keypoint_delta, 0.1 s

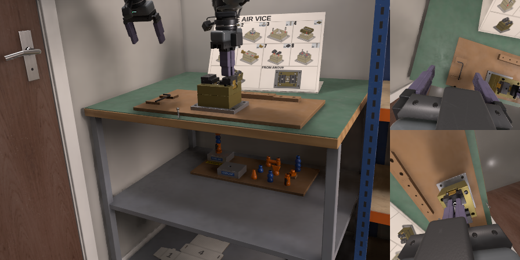R 86 214 1159, 0 100 1, -66 0 -75, 8. L -165 119 1326, 16 93 34, 91 0 -41, 94. Base. Camera 341, -2 32 95, 100 6 0

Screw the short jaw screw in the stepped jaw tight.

R500500499509500512489500489 L500500500 B500500500
